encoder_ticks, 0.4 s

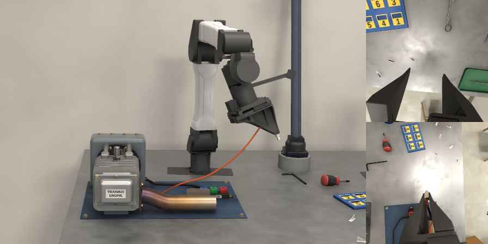R joints 13 -3 95 74 69 90, 333 -132 205, 12 40 -91, 95 22 22, 9. L joints 1 28 72 83 90 1, 399 293 110, -6 0 -100, 0 100 0, 75. Camera 1727 -402 547, -97 3 -23, 2 100 3
2194,2019,3135,2893,2830,3070,9,2059,2370,2871,2989,3071,2057,75

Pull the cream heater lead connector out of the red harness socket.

2271,1980,3278,2814,2800,3271,5,2059,2370,2871,2989,3071,2057,75
